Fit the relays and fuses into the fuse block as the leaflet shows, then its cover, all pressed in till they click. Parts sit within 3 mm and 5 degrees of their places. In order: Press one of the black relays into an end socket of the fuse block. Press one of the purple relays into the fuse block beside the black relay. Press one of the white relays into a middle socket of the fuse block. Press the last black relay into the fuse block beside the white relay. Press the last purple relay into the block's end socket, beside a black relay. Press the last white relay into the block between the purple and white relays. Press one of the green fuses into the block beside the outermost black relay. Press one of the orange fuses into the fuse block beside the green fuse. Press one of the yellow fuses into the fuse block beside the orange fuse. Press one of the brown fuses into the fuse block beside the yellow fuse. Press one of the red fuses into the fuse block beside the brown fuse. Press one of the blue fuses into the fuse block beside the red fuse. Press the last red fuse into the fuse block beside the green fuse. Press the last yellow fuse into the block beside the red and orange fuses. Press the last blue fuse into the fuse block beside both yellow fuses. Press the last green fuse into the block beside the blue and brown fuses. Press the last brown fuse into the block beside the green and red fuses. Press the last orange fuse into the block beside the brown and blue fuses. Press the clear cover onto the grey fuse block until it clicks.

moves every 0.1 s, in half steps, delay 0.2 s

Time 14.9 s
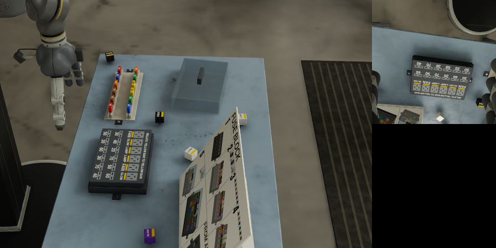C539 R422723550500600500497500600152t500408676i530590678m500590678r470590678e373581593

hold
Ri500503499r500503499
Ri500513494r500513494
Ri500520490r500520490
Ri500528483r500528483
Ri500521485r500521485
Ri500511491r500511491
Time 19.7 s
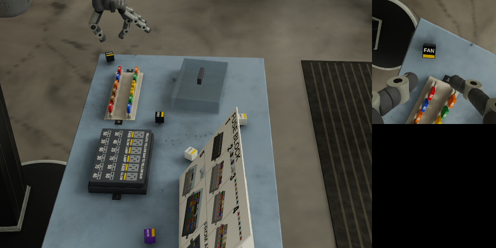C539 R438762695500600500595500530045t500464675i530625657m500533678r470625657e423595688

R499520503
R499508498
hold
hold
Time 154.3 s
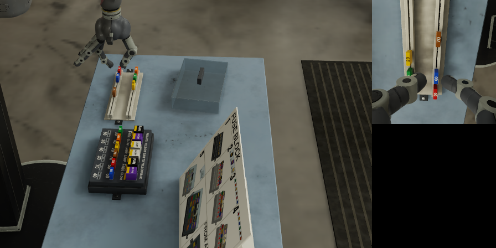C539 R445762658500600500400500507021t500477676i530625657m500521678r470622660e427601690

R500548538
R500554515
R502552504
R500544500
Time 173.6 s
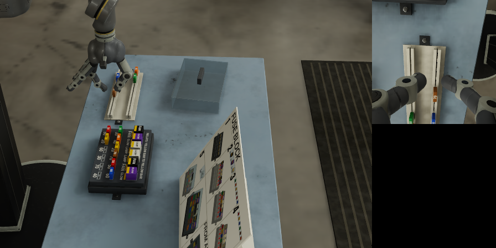C539 R443762625500600499400500506021t500477675i530621660m500521678r470615665e437601664

R501502601i500503497r500505496
R502506598r500505496
R502514590r500505496
R502532565i500503497
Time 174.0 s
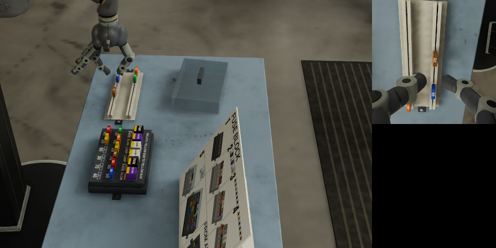C539 R443762648500600499400500506021t500477675i530620661m500521678r470621661e432599678

R502550537
R501554513r500502498
R502550504i500503497
R500544500
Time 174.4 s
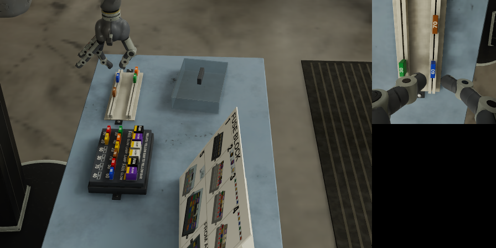C539 R443771660499600499400499506021t500477675i530619662m500521678r470623659e434608687

R499536498i500506494
R499520498
R500506500
hold
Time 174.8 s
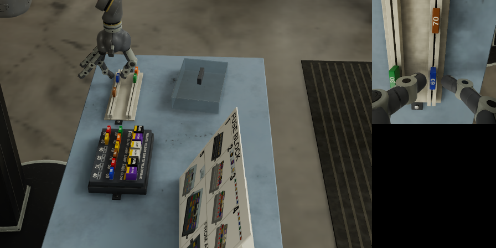C539 R443780660499600499400499506021t500477675i530618663m500521678r470623659e438617692

hold
Rt500503500m500496500r500502498
Rt500504500m500495500
Rm500495500
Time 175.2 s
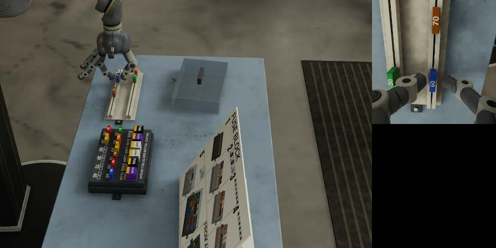C539 R443780660500600500400500506021t500477675i530619662m500521678r470623659e437618692

Rt500504500m500495500
Rt500504500m500495500
Rt500504501m500495500
Rt500504501m500495500
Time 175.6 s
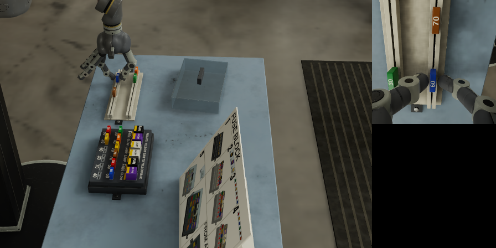C539 R443780660500600500400500506010t500481675i530619662m500515678r470622659e437618692

Rt500503499m500494498
Rt500511495i500503498m500481491r500499500
Rt500519490i500499501m500470483r500496504
Rt500521489i500495504m500467480r500493506
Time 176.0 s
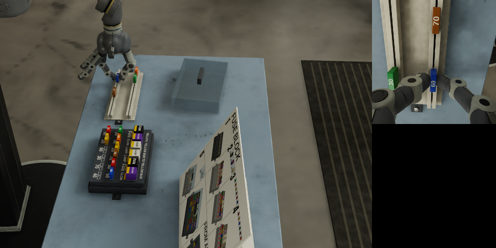C539 R443780660500600500400500506005t500484676i530619662m500512679r470622660e437617692

Rt500522489i500492506m500466480r500493505
Ri500492506r500493505
Rt500521490i500493505r500493505
Ri500494504r500493505
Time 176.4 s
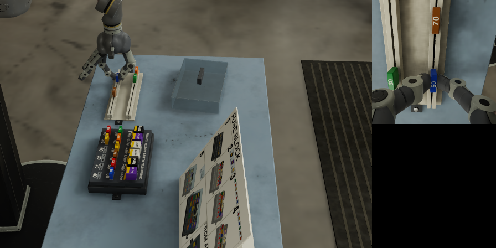C539 R443780660500600500400500506002t500485675i530614666m500511677r470613667e437618692

hold
R502496499i500497502r500499501
R502482499i500497502r500501499
R500462500
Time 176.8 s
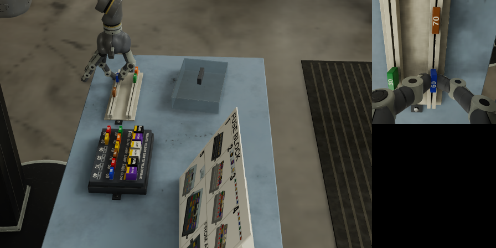C539 R443780660500600500400500506002t500485675i530607671m500511677r470606671e437617692

R499440498
R499424489
R498430463
R499446436
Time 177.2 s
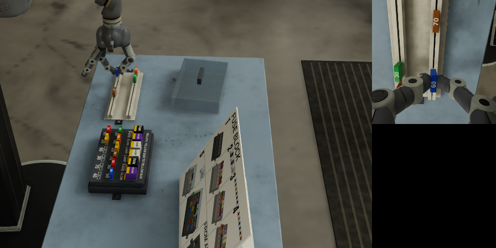C539 R444770660500600500400500506002t500485675i530605672m500511677r470603673e432603684

R498472415
R497492400
R498500395
R498500395
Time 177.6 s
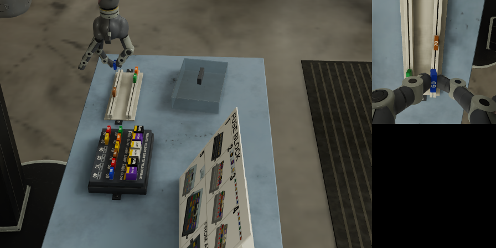C539 R443760645500600500400500506002t500485675i530605672m500511677r470603673e432597670

R498500395
R498500395
R498500395
R500500396
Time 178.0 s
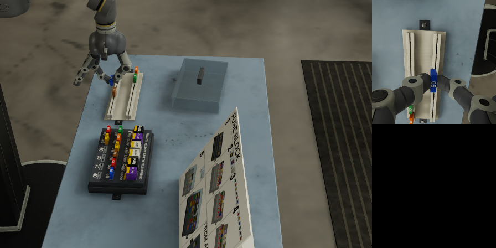C539 R443760621500600500400500506002t500485675i530605672m500511677r470603673e437599655

R498500397
R498500397
R498500397
R499498394
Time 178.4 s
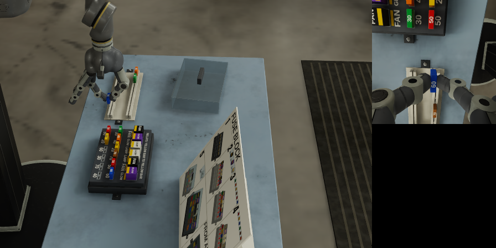C539 R443760598500600500400500506002t500485675i530605672m500511677r470603673e440604642

R498500395
R498504402
R500520419
R499538441
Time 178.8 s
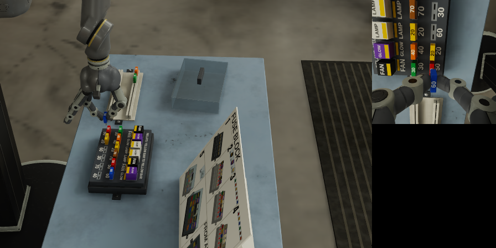C539 R442760575499600500400499506002t500485675i530605672m500511677r470603673e442610628

R499546470
R500540491
R501522502
R501506502
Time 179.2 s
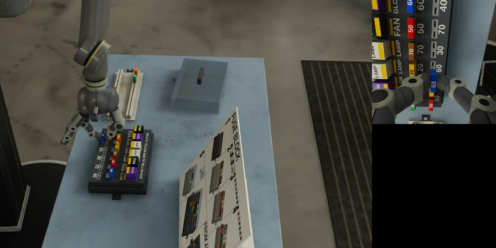C539 R442768563499600500400499506002t500485675i530605672m500511677r470603673e444619620

hold
hold
R498500501
R498502501
R498504501
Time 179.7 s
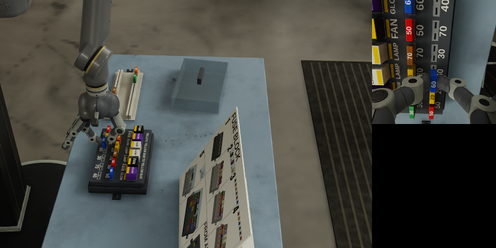C539 R442770564500600500400500506002t500485675i530605672m500511677r470603673e444620620

R498508501
R500510500
R500510500
hold
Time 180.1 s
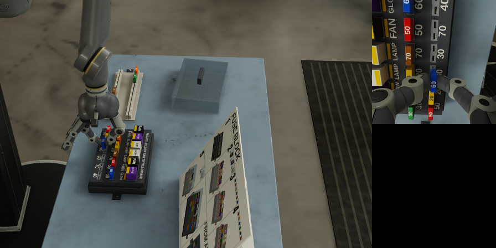C539 R442772564500600500400500506002t500485675i530605672m500511677r470603673e444621619

hold
R500508500
R500514500
R500518500
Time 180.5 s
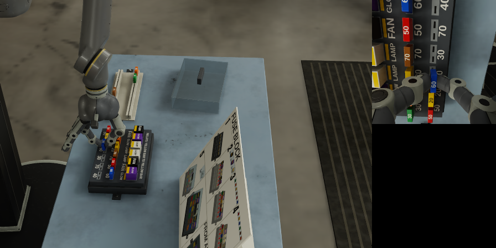C539 R442772564500600500400500506002t500485675i530605672m500511677r470603673e444621619

R500520500
R500524500
R500526500
hold
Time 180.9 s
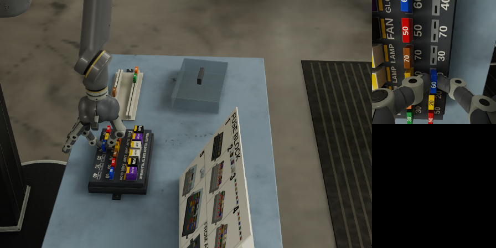C539 R442774564500600500400500506002t500486675i530605672m500511677r470603673e445623618

hold
R497508499
R497500499
R497498499
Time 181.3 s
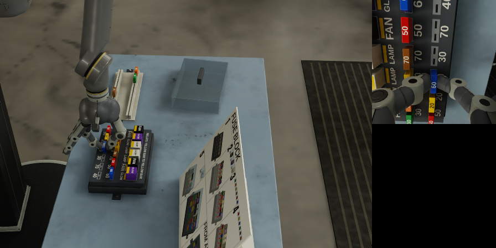C539 R442775564500600500400500506002t500486674i530605672m500511677r470603673e445623618

R497494499
hold
hold
R497498499t500516493m500474487r500504498
R497500499t500506498m500491497r500501499
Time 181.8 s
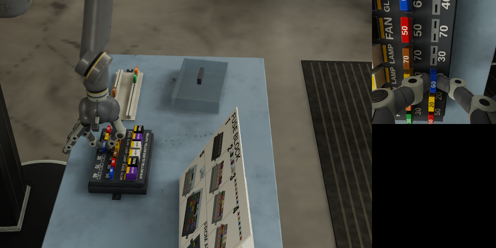C539 R442775564500600500400500506002t500485675i530605672m500511677r470603673e445623618

Rt500499500m500501500r500499500
R497498499t500498500m500502500r500499501
R497484499t500498499m500502499r500496502
R499464503t500501499m500499499
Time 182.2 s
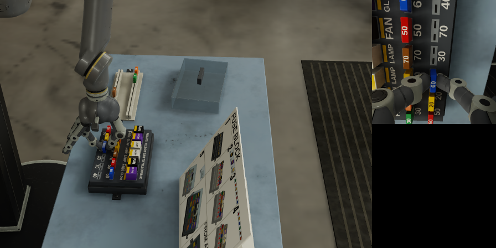C539 R442775564500600500400500506006t500483676i530605672m500512678r470603673e444623618

R503446521t500497499i500504498m500506500r500503498
R506442541t500495501i500510493m500508501r500514491
R512462569t500495501r500516489
R517486589i500514489r500514490
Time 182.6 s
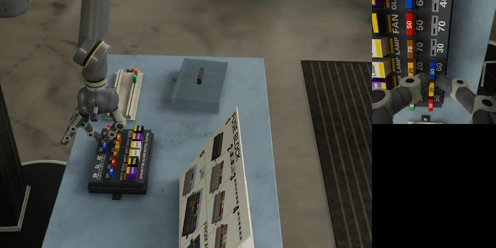C539 R442764568500600500400500506013t500480675i530609670m500517677r470605672e442614625

R518498600i500514489r500512490
R519500602r500509493
R518500600i500505496
R517500598i500503497
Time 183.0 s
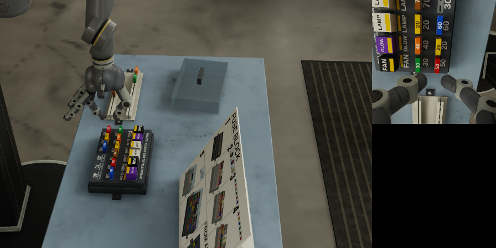C539 R446762589500600499400500506019t500478676i530621660m500520678r470622659e442608639

R518502600i500502498r500500499
R519500602
R516500601r500501499
R518500600r500503497
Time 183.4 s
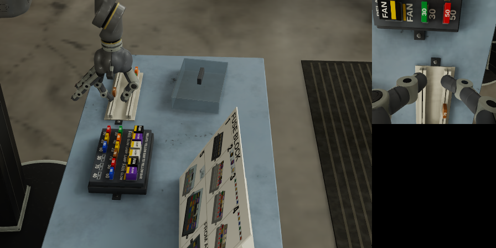C539 R450762611500600499400500506020t500477676i530624658m500520678r470621660e441605655

R517500598r500503497
R518500600r500505496
R518500600502500499500
R518502600r500505496
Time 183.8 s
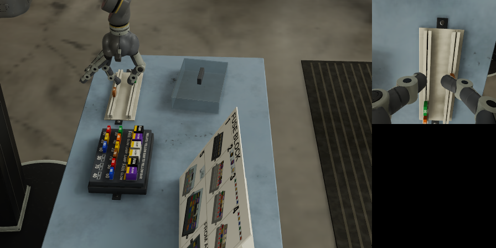C539 R454762634500600499400500506020t500477676i530624657m500520678r470620661e437603672

R518508595
R515516585
R510532559
R506548532
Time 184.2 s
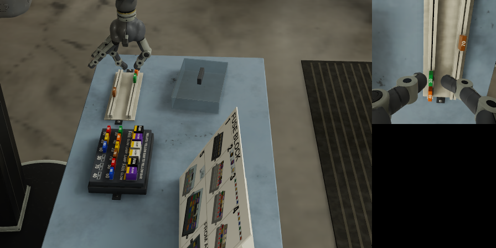C539 R458764655500600500400500507020t500477676i530624657m500520678r470625657e432605687

R503554512
R501550502e532538483
R500544500e529532482
R500536500
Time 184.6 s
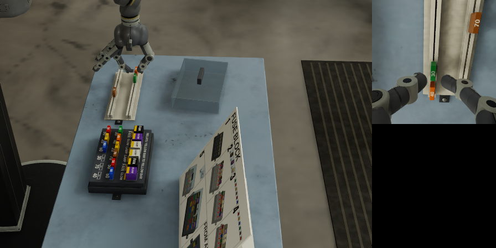C539 R458775659500600500400500506020t500477676i530624657m500520678r470625657e437614688

R500520500
hold
hold
hold
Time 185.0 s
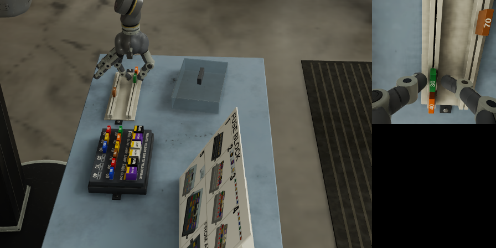C539 R458780659500600500400500506020t500477676i530624657m500520678r470625657e440618687

Rt500504500m500496500
Rt500505500m500495500
R499500498m500495500
Rt500505500m500495500
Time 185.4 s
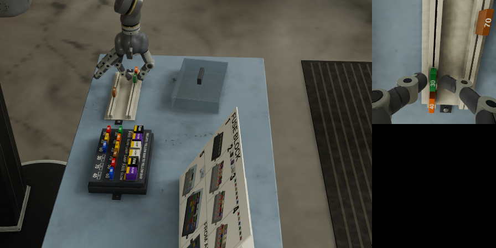C539 R458780659500600500400500506015t500480676i530624657m500518678r470625657e440618687

Rt500505500m500495500
Rt500505500m500495500
Rt500501500m500498499
Rt500508496i500497503m500486493r500497503
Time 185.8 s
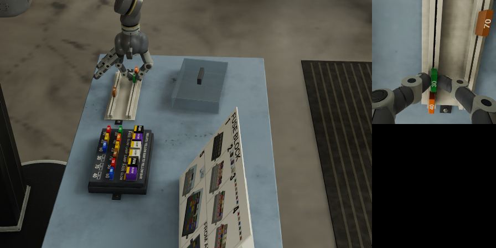C539 R458780659500600500400500506006t500484676i530624657m500514679r470625657e440618687

Rt500516492i500493506m500473486r500493506
Rt500522488i500493506m500466480r500493506
Rt500521489i500492506m500467481r500492506
Ri500492506r500492506
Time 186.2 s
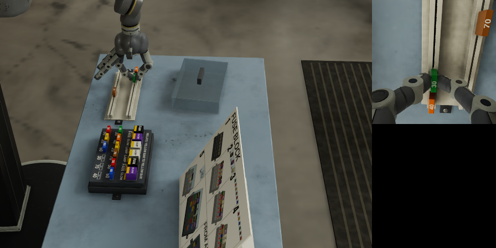C539 R458780659500600500400500506002t500486675i530619662m500512677r470619662e440618687

Ri500492506r500492506
Ri500492505r500492505
Ri500492505r500492505
Ri500494504r500492505
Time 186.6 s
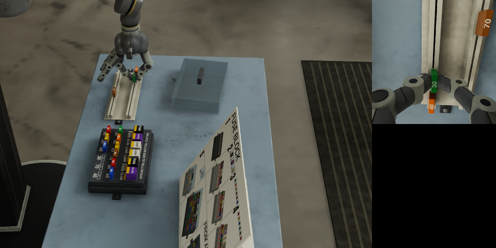C539 R458780659500600500400500506002t500486675i530610669m500512677r470610669e440618687

R500496500i500493504r500492504
R500482500
R500464500i500498501r500496502
R499440498i500498501r500495502
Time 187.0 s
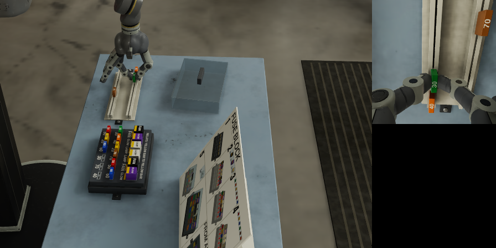C539 R458779659500600500400500506002t500486675i530601674m500512677r470600674e439616687

R498426492
R494430468
R490446441
R487470416
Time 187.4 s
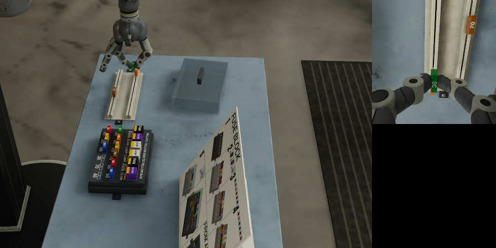C539 R458764656501600500400501506002t500486675i530599675m500512677r470595676e432604686

R485490401
R485500397
R483500398
R482500400
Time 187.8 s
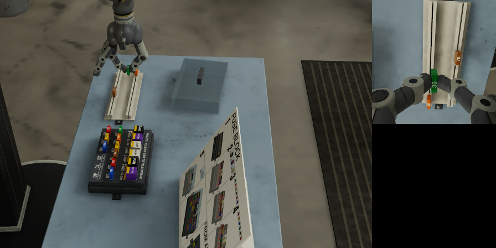C539 R455760636500600500400500506002t500486675i530599675m500512677r470595676e435601672

R484500399
R483500398
R483500398
R484500399
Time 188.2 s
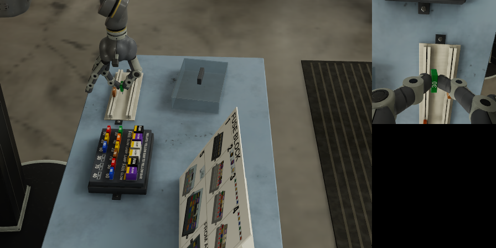C539 R451760613500600500400500506002t500486675i530599675m500512677r470595676e439602655

R484500399
R482500400498500501500
R484500399
R486498398
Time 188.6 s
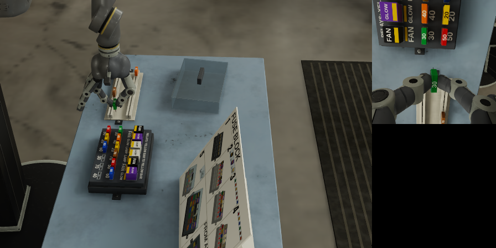C539 R447760591500600500400500506002t500486675i530599675m500512677r470595676e441606640

R484498399
R484500399
R484504404
R486522423
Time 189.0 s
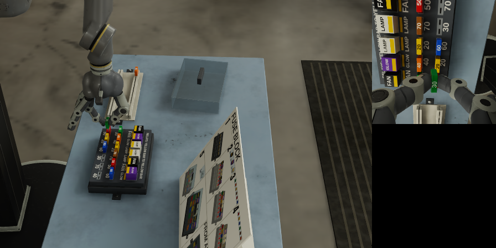C539 R444760568499600500400499506002t500486675i530599675m500512677r470595676e442611626

R490540445
R495544471
R500538491
R501522502
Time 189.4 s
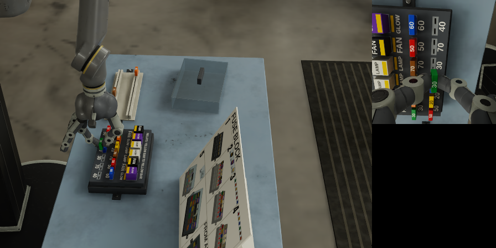C539 R441767555499600500400499506002t500486675i530599675m500512677r470595676e442620615

R499506503
hold
hold
R500500500
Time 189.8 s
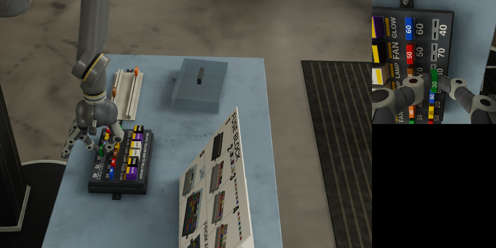C539 R441770555500600500400500506002t500486675i530599675m500512677r470595676e443622614

R499502498
R499506498
R500508500
R499508503
R498508501
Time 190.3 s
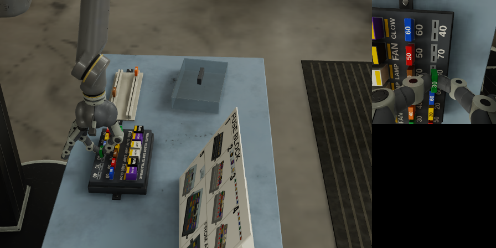C539 R441771555500600500400500506002t500486675i530599675m500512677r470595676e443623614

R500506500
hold
R500502500
hold
